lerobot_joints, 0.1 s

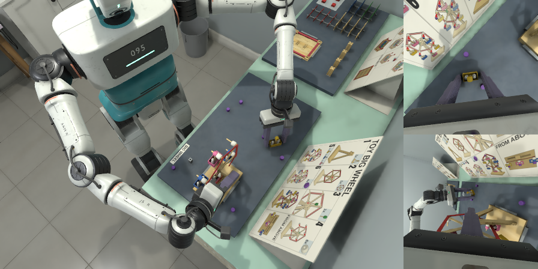R joints 74 14 -64 42 -58 83 8, 570 28 186, -22 84 -50, 12 -48 -87, 0. L joints 93 53 -112 94 -94 59 19, 526 283 36, 19 -8 -98, -41 -91 0, 60. Torso joints 361. Base. Camera 744 -178 972, -39 24 -89, 60 80 -5
{"right_j1.pos": 73.9, "right_j2.pos": 13.5, "right_j3.pos": -63.6, "right_j4.pos": 42.3, "right_j5.pos": -57.7, "right_j6.pos": 82.9, "right_j7.pos": 7.6, "right_grip.pos": 0, "left_j1.pos": 92.9, "left_j2.pos": 52.8, "left_j3.pos": -111.5, "left_j4.pos": 94.5, "left_j5.pos": -93.7, "left_j6.pos": 59.4, "left_j7.pos": 18.7, "left_grip.pos": 47, "t1.pos": 361.3, "forward.pos": 0.0, "left.pos": 0.0, "turn_left.pos": 0.0}

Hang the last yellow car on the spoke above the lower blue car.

{"right_j1.pos": 73.9, "right_j2.pos": 13.5, "right_j3.pos": -63.6, "right_j4.pos": 42.3, "right_j5.pos": -57.7, "right_j6.pos": 82.9, "right_j7.pos": 7.6, "right_grip.pos": 0, "left_j1.pos": 92.8, "left_j2.pos": 52.8, "left_j3.pos": -111.5, "left_j4.pos": 94.5, "left_j5.pos": -93.7, "left_j6.pos": 59.4, "left_j7.pos": 18.7, "left_grip.pos": 16, "t1.pos": 361.3, "forward.pos": -0.1, "left.pos": 0.0, "turn_left.pos": 0.0}
